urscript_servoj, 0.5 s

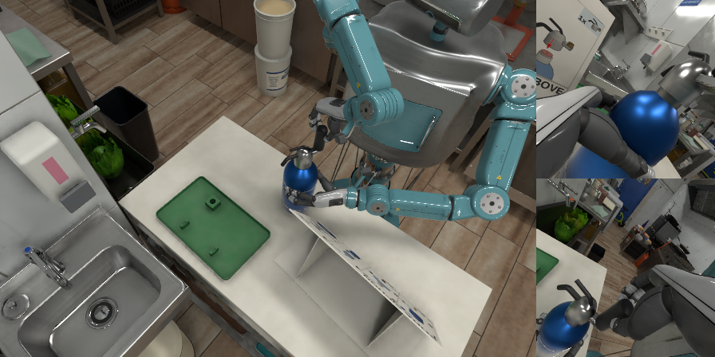R joints 149 4 -136 90 142 -108 170, 392 -163 327, -3 -9 -100, -50 -86 9, 25, tips 14 27 124, 24 68 125, 6 66 125. L joints 57 15 -83 88 37 -2 102, 428 -185 137, -33 -94 -12, -94 33 1, 94, tips 15 9 124, 21 -100 125, 4 -99 127. Torso joints 352. Camera 1001 -14 1030, -50 -24 -83, -46 89 2
servoj([2.5938, 0.0614, -2.3797, 1.5743, 2.4786, -1.8776, 2.9661]) # right
rq_move(189) # right
set_thumb([0.014, 0.027, 0.124]) # right
set_index([0.024, 0.068, 0.125]) # right
set_middle([0.006, 0.066, 0.125]) # right
servoj([0.9874, 0.2574, -1.4425, 1.5409, 0.6468, -0.0311, 1.7827]) # left
rq_move(5) # left
set_thumb([0.015, 0.009, 0.124]) # left
set_index([0.021, -0.100, 0.125]) # left
set_middle([0.004, -0.099, 0.127]) # left
set_torso([0.352])

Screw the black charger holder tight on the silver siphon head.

servoj([2.6670, 0.3078, -2.1096, 2.0530, 1.9349, -1.6896, 2.4760]) # right
rq_move(174) # right
set_thumb([0.014, 0.024, 0.123]) # right
set_index([0.024, 0.071, 0.125]) # right
set_middle([0.006, 0.069, 0.125]) # right
servoj([0.9842, 0.2583, -1.4389, 1.5427, 0.6431, -0.0307, 1.7792]) # left
rq_move(44) # left
set_thumb([0.012, -0.029, 0.127]) # left
set_index([0.020, -0.079, 0.128]) # left
set_middle([0.005, -0.081, 0.127]) # left
set_torso([0.351])
